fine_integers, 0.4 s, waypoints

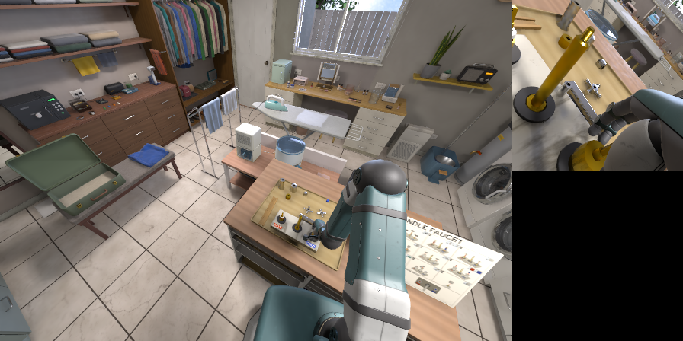R 479 33 77, 0 0 -100, 100 5 0, 47, tips 16 16 125, 24 78 126, 7 78 125. Base. Camera 16 199 941, 66 22 -71, 32 -95 0
47928,3344,7721,-21701,-22714,26,4749,1554,1556,12455,2419,7803,12556,673,7807,12541,0,0,0

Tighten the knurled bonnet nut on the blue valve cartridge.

47965,3148,7701,-21605,-22994,221,4740,1578,1587,12467,2417,7785,12554,677,7809,12541,-3,0,-1
